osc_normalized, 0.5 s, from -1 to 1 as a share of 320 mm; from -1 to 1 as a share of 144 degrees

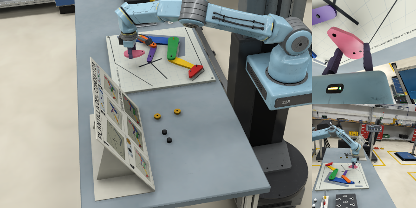R -190 -603 76, 1 0 -100, 94 -35 1, 53. Base. Camera 1344 -707 1061, -76 10 -64, 17 98 -5

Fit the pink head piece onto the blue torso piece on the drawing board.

[-0.208, -0.032, -0.016, 0.000, 0.001, 0.053, -0.21, 0.000, 0.000, 0.000]
